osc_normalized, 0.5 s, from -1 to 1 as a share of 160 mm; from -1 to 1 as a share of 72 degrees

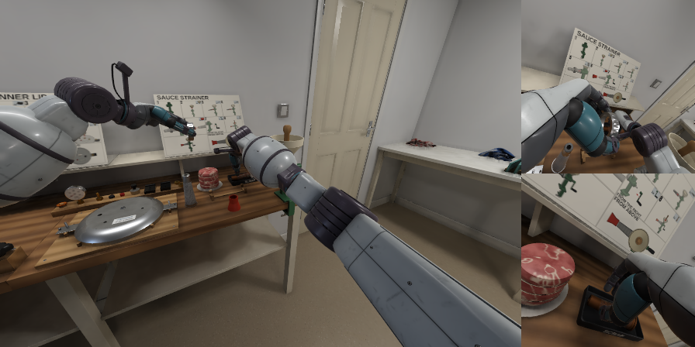R 1103 64 935, 25 -2 -97, 95 19 24, 33, tips 21 31 153, 29 84 155, 5 85 155. L 887 198 1168, 31 -80 -51, -93 -36 0, 52, tips 21 -20 153, 30 -94 155, 6 -93 154. Base. Head -4 23. Camera 270 -5 1265, 92 -6 -39, -7 -100 0

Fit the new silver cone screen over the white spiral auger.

[-0.437, 0.151, 0.087, 0.333, -0.092, -0.145, 0.46, 0.000, 0.000, 0.000, 0.000, 0.000, 0.000, 0.000, 0.000, 0.000, 0.000, 0.000, 0.000, 0.000, 0.000, 0.000, 0.37, 0.000, 0.000, 0.000, 0.000, 0.000, 0.000, 0.000, 0.000, 0.000, 0.000, 0.000, 0.000, 0.000, 0.000]
